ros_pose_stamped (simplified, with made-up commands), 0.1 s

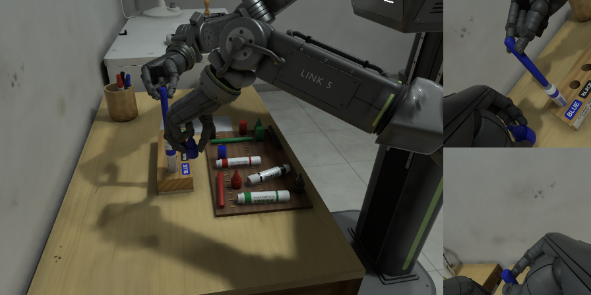R 576 116 957, -10 93 -36, 99 11 -1, 2, tips 14 29 104, 14 50 105, 6 38 53, -9 36 47, -18 35 42. L 535 202 895, 0 0 -100, -97 26 0, 15, tips 11 -24 104, 20 -52 105, 5 -52 105, -8 -36 47, -18 -35 43. Base. Camera 555 682 1195, -13 -83 -54, -99 16 -1
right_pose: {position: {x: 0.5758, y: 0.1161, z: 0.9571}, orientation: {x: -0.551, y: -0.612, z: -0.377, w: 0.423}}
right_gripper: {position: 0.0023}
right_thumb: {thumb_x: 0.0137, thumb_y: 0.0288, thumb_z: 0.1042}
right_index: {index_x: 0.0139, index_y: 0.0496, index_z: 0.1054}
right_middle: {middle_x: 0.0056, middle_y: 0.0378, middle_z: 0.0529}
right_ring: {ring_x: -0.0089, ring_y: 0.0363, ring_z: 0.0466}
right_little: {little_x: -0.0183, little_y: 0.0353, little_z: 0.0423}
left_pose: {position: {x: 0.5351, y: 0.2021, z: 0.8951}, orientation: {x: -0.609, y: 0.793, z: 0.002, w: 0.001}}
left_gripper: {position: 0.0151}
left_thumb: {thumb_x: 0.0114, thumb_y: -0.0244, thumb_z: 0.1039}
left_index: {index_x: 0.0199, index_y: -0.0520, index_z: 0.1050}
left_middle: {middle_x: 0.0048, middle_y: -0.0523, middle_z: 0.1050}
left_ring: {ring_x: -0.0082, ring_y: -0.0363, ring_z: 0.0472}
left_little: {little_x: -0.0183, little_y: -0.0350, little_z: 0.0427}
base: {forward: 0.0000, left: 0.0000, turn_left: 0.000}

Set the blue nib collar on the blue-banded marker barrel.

right_pose: {position: {x: 0.5754, y: 0.1168, z: 0.9532}, orientation: {x: -0.556, y: -0.616, z: -0.371, w: 0.418}}
right_gripper: {position: 0.0000}
right_thumb: {thumb_x: 0.0149, thumb_y: 0.0380, thumb_z: 0.1012}
right_index: {index_x: 0.0151, index_y: 0.0406, index_z: 0.1023}
right_ring: {ring_x: -0.0091, ring_y: 0.0365, ring_z: 0.0463}
right_little: {little_x: -0.0177, little_y: 0.0345, little_z: 0.0428}
left_pose: {position: {x: 0.5351, y: 0.2023, z: 0.8951}, orientation: {x: -0.609, y: 0.793, z: 0.002, w: 0.001}}
left_gripper: {position: 0.0002}
left_thumb: {thumb_x: 0.0126, thumb_y: -0.0352, thumb_z: 0.1010}
left_index: {index_x: 0.0189, index_y: -0.0458, index_z: 0.1034}
left_middle: {middle_x: 0.0054, middle_y: -0.0467, middle_z: 0.1029}
left_ring: {ring_x: -0.0084, ring_y: -0.0356, ring_z: 0.0468}
left_little: {little_x: -0.0178, little_y: -0.0342, little_z: 0.0434}
